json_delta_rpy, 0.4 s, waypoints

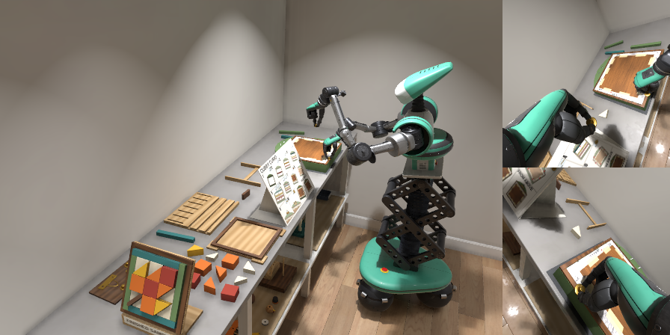R 496 21 76, 0 0 -100, 92 39 0, 2, tips 15 34 125, 16 58 126, 6 44 66, -10 42 59, -21 41 53. L 526 241 348, 0 0 -100, -83 56 0, 2, tips 17 -34 125, 16 -58 126, 6 -45 63, -10 -43 56, -22 -42 51. Base. Camera -30 2261 1089, 38 -82 -43, -91 -42 0

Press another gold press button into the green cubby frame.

{"right": {"position": {"x": 0.3, "y": 0.1, "z": -2.4}, "rotation": {"roll": -0.3, "pitch": -0.1, "yaw": -0.4}, "grip": 0.00, "thumb": {"thumb_x": 0.8, "thumb_y": 5.8, "thumb_z": -1.6}, "index": {"index_x": 0.9, "index_y": -6.1, "index_z": -1.9}, "middle": {"middle_x": 0.0, "middle_y": 0.0, "middle_z": 0.2}, "ring": {"ring_x": -0.1, "ring_y": 0.0, "ring_z": 0.1}, "little": {"little_x": 0.5, "little_y": 0.0, "little_z": 0.0}}, "left": {"position": {"x": -0.2, "y": 0.0, "z": -0.6}, "grip": 0.00, "thumb": {"thumb_x": 1.6, "thumb_y": -13.7, "thumb_z": -4.1}, "index": {"index_x": 1.9, "index_y": 13.4, "index_z": -4.9}, "middle": {"middle_x": 0.0, "middle_y": 0.0, "middle_z": -0.2}, "ring": {"ring_x": -0.1, "ring_y": -0.3, "ring_z": -0.2}, "little": {"little_x": 0.7, "little_y": 0.8, "little_z": 0.6}}, "base": {"forward": 0.0, "left": -0.2, "turn_left": 0.0}}
